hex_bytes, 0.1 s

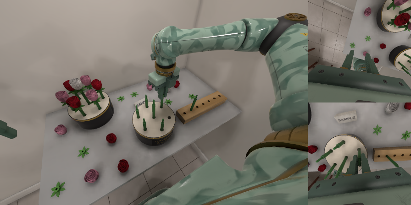R 36 345 339, -1 100 1, 78 0 63, 11. L -337 234 101, -4 100 5, 81 0 59, 34. Base. Camera 508, 0 76 65, 100 0 0

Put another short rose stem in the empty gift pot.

7FF80185B800800800EDE800800800800800800AFD800800800
